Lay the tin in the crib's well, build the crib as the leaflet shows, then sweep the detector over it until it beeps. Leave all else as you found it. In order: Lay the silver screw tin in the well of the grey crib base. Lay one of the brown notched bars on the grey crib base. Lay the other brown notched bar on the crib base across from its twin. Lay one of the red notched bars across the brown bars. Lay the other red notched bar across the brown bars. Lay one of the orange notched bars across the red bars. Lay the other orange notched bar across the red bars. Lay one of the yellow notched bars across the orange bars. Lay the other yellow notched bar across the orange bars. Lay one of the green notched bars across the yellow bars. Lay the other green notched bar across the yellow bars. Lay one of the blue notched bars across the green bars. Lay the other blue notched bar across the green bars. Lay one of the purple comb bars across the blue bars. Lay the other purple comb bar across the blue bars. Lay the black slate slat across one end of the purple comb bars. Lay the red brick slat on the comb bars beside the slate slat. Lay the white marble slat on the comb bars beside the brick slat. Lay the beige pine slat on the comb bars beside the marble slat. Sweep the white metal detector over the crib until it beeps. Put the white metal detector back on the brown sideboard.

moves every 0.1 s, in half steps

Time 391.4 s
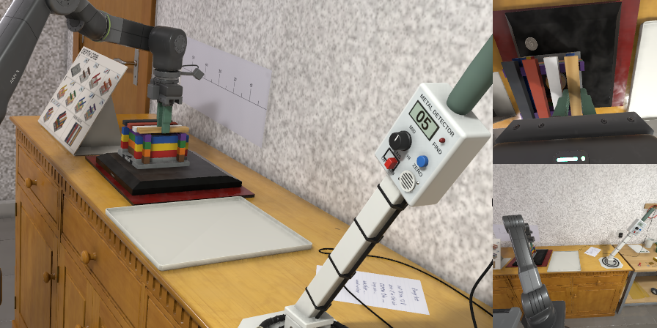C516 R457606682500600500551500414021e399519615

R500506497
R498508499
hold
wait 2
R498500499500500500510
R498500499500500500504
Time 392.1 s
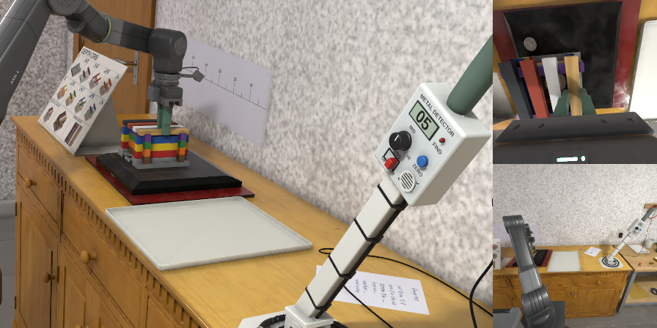C516 R457607682500600500551500414021e399519615

hold
hold
hold
hold
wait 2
E495496
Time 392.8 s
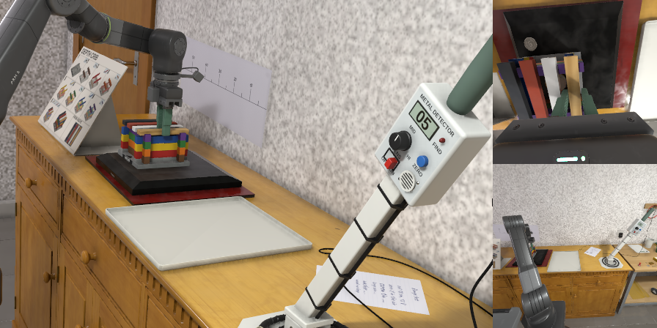C516 R457608682500600500551500414025e399519615

E483487
E474480
E477482
hold
hold
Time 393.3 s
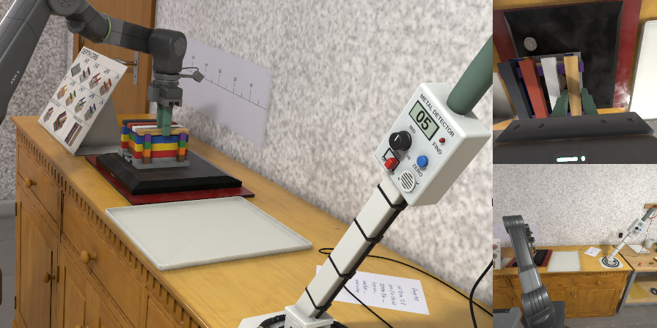C516 R457608682500600500551500414025e399519615

hold
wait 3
R499474497
R501446491500500500540
R510424469501502498540
R523418444500506496540
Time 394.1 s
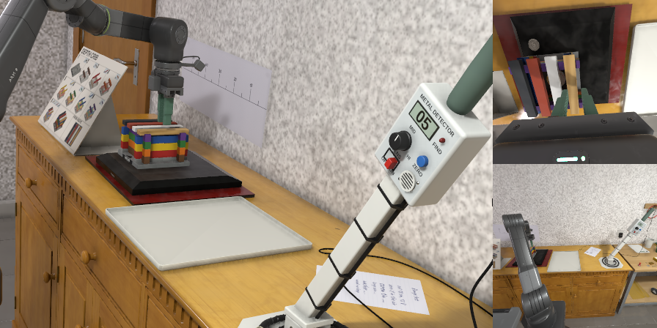C516 R458598679501600500550500414025e398516611

R535426416498514492540
R544444398496520488540
R547456388495524485519
R550462385494526482500
R551468383494528482500
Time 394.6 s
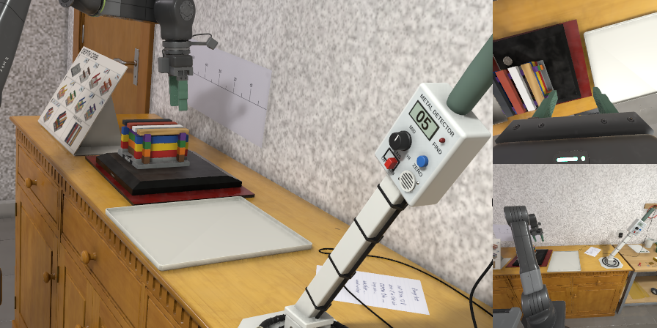C516 R470583652512599496533492406069e395505594

R551472383494528482500
R551474383494528482500
R552476382494528482500
R550478380494528482500
R550480380494528482500
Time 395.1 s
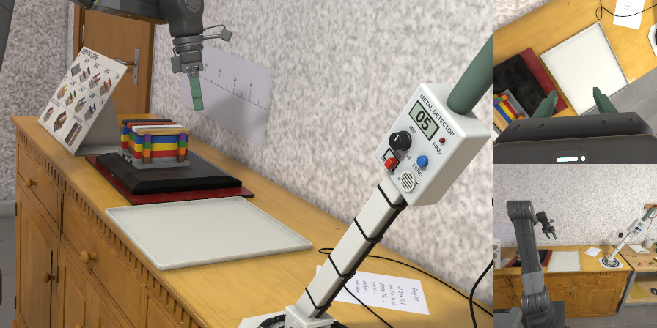C516 R484576621525596486505485401069e393499580

R550482380494528482500
R550484380495528481500
R549486382495526481500
R549486382494526482500
R550488380494528482500
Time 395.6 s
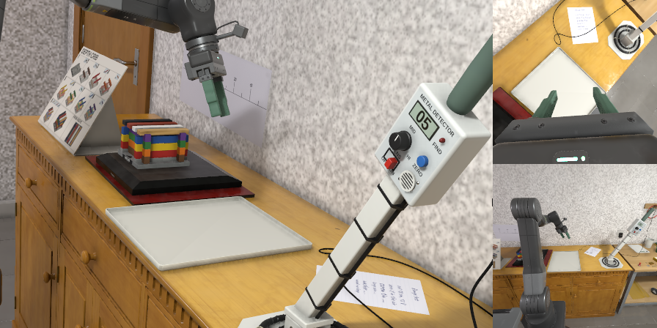C516 R498572588536590475477482404069e394497571

R550490380494528482500
R550490380494528482500
R550492380493528481500
R552494382493528481500
R550494380494528482500
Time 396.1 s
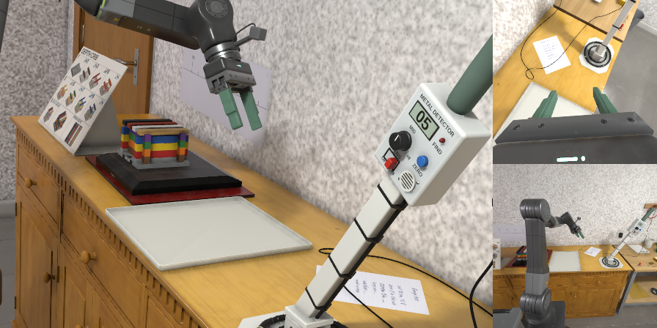C516 R512570556541582460450483415069e401499565

R550496380495528481500
R550498380495528481500
R549502382494528482500
R549504382494528482500
R549506382493526481500
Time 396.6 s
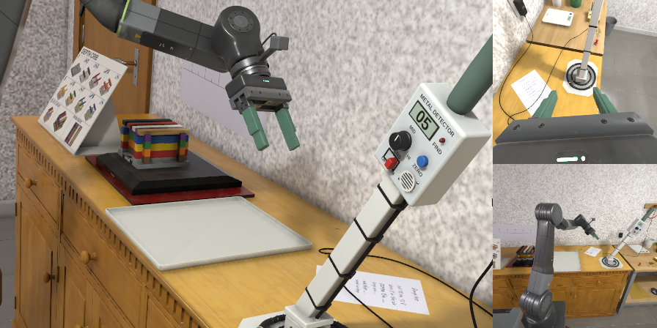C516 R525570523541574446427490432069e413504558

R549510382493526481500
R550514385494528482500
R549520387494526482500
R547528393497518486500
R543532404498510492500
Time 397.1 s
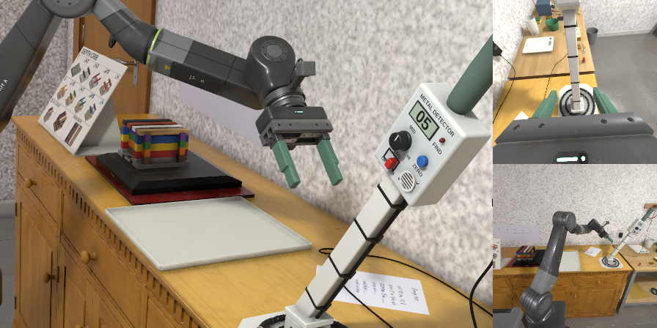C516 R539575491537566434413499451069e430515547

R532530433498504496500
R520524460
R509510485
hold
R497498501
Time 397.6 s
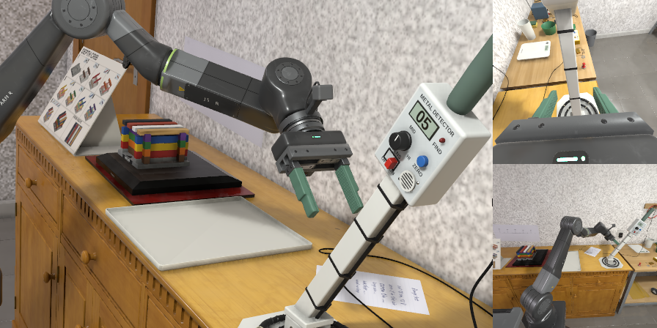C516 R544581481537564433412500452069e437521543

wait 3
R496498502
R497498505
hold
R496498502
hold
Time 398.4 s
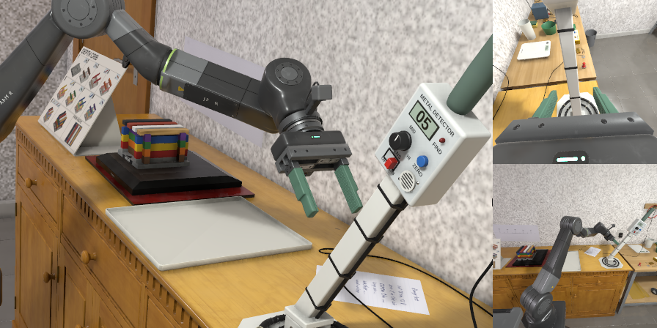C516 R544581481537564433412500452069e437521543

hold
R501504494
R508512484
R520526468500496500500
R527536456500494500500
R530544451
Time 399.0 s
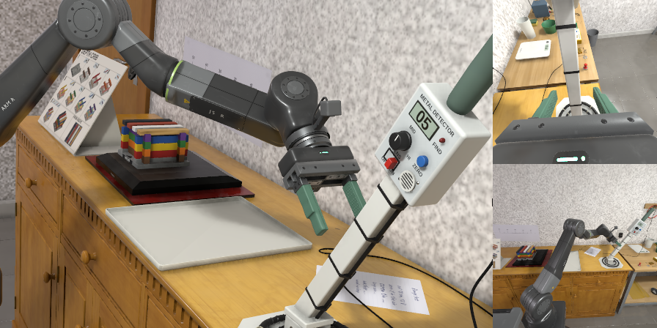C516 R548587475538565434413500450069e441526539

R528542454
R518530467
R508518479499500497460
R502506489499500497460
R499500497500498500460
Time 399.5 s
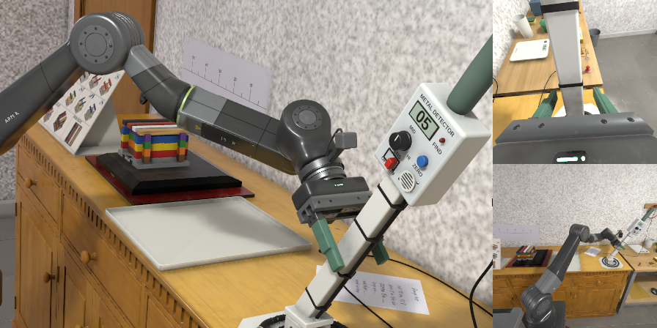C516 R553594466538564434413501450061e447534534

R499496502500498500460
R496496502500500500460
hold
R497498501
hold
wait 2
